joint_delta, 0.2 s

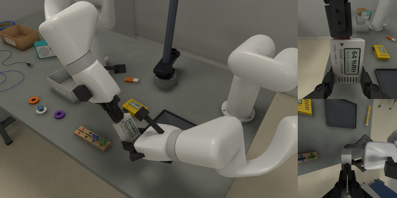R joints 21 -1 15 129 39 40 -161, 430 19 203, 0 50 -87, 18 85 49, 1. L joints -73 88 80 137 -42 40 -66, 431 80 119, -17 -86 -48, -98 20 0, 54. Camera 826 313 679, -68 -32 -66, -42 91 -1

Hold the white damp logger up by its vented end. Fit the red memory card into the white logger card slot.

R503512504499502488498499 L500501501501500500499491
